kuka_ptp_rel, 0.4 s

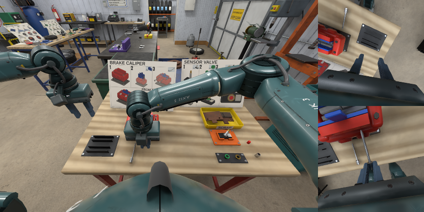R joints 96 5 -102 106 -87 77 -80, 325 55 1010, -1 0 -100, 0 -100 0, 13. L joints 116 64 -112 114 -79 87 57, 407 294 1096, 0 0 -100, -16 99 0, 42. Torso joints 478. Base. Camera 112 0 1412, 73 0 -68, 1 -100 0

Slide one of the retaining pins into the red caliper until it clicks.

R: PTP_REL {A1 -0.14, A2 -0.23, A3 -0.06, A4 -2.22, A5 0.47, A6 0.57, A7 -2.05}
R: GRIP(0.0)
L: PTP_REL {A1 -0.10, A2 -0.15, A3 -0.03, A4 -0.24, A5 0.02, A6 -0.05, A7 -0.11}
